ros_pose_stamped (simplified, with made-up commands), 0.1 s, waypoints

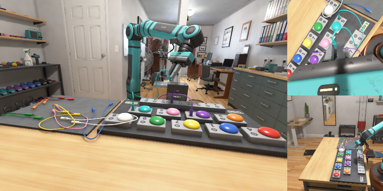R 466 387 193, 49 -31 -81, -53 -85 0, 11. Base. Camera 1115 511 289, -89 -35 -29, -38 92 3
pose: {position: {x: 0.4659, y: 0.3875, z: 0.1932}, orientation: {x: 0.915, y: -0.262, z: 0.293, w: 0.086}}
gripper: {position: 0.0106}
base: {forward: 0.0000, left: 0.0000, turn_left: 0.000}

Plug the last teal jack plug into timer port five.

pose: {position: {x: 0.4263, y: 0.4577, z: 0.1832}, orientation: {x: 0.909, y: -0.259, z: 0.315, w: 0.091}}
gripper: {position: 0.0000}
base: {forward: -0.0001, left: -0.0002, turn_left: 0.000}
